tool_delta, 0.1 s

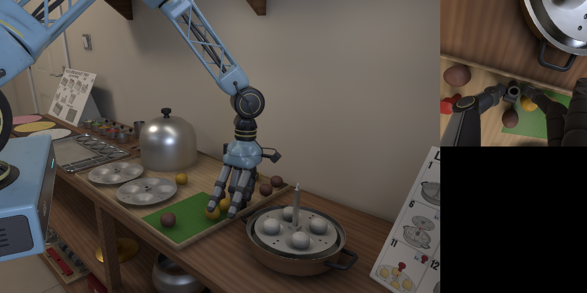R 58 470 878, -4 100 -6, -51 -7 -86, 31, tips 0 -28 176, 30 122 159, 0 26 178, -30 123 159. Camera 1328, 0 34 94, 100 1 0

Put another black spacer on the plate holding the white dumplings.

R500500500500500500499t500502500i500503497m500499500r500502498
